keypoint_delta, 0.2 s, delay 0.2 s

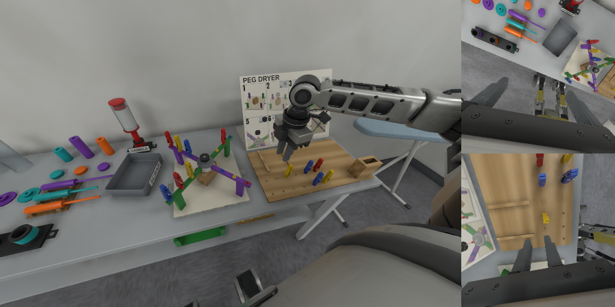R 174 360 358, 0 100 0, 35 0 -94, 24. L -371 51 188, 0 100 0, 91 0 41, 110. Base. Head -24 45. Camera 475, 0 71 71, 100 0 0

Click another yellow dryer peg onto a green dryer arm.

R535517486504500502494500499 L500500500 B500500500
